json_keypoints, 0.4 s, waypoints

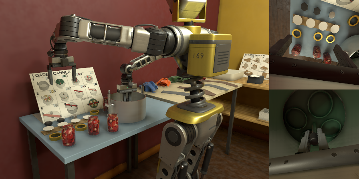R 411 35 84, 0 -1 -100, 26 97 0, 19. L 516 374 256, 0 0 -100, 0 -100 0, 110. Base. Camera -482 821 469, 70 -67 -24, -69 -73 0
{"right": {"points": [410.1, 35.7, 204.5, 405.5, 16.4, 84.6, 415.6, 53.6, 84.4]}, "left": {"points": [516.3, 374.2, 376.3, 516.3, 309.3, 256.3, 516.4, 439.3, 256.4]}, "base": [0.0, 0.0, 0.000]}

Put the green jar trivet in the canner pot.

{"right": {"points": [409.6, 34.8, 201.5, 401.8, 5.0, 81.6, 418.2, 63.3, 81.3]}, "left": {"points": [516.3, 374.6, 376.0, 516.3, 309.7, 256.0, 516.3, 439.7, 256.1]}}
